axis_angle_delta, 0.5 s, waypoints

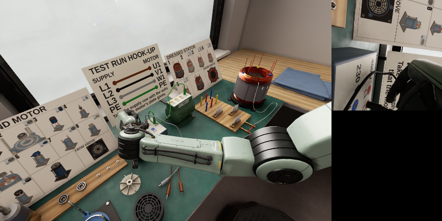R 722 228 901, 33 -78 -53, 93 38 2, 8, tips 23 37 129, 23 76 131, 8 52 89, -14 48 79. Camera 272 431 1362, 60 -47 -65, -66 -75 -7

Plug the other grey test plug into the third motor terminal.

position: -11.1 1.4 -0.3; rotation: 0.95 0.20 -0.23 34.5; thumb: 0.0 -0.1 0.0; index: 0.0 0.0 0.0; middle: 0.0 0.0 0.0; ring: 0.0 0.0 -0.1
